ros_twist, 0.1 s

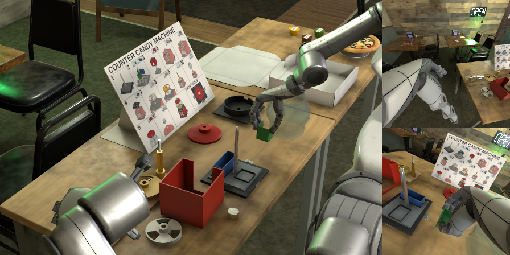R 521 -383 105, 0 26 -97, 100 1 0, 35, tips 15 26 134, 25 77 135, 6 77 135, -12 77 131. L 443 448 392, 8 -54 -84, -99 -14 0, 104, tips 9 10 133, 25 -112 135, 6 -113 135, -11 -113 131. Base. Camera -109 1046 1092, 45 -71 -54, -85 -53 0

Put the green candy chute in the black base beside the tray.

right_twist: {linear: {x: 0.003, y: -0.001, z: 0.002}, angular: {x: 0.00, y: 0.00, z: 0.00}}
right_gripper: {position: 0.020}
right_thumb: {thumb_x: 0.000, thumb_y: 0.000, thumb_z: 0.000}
right_index: {index_x: 0.000, index_y: 0.000, index_z: 0.000}
right_middle: {middle_x: 0.000, middle_y: 0.000, middle_z: 0.000}
right_ring: {ring_x: 0.000, ring_y: 0.000, ring_z: 0.000}
left_twist: {linear: {x: 0.000, y: 0.000, z: 0.000}, angular: {x: 0.00, y: 0.00, z: 0.00}}
left_gripper: {position: 0.104}
left_thumb: {thumb_x: 0.000, thumb_y: 0.000, thumb_z: 0.000}
left_index: {index_x: 0.000, index_y: 0.000, index_z: 0.000}
left_middle: {middle_x: 0.000, middle_y: 0.000, middle_z: 0.000}
left_ring: {ring_x: 0.000, ring_y: 0.000, ring_z: 0.000}
cmd_vel: {linear: {x: 0.000, y: 0.000}, angular: {z: 0.00}}
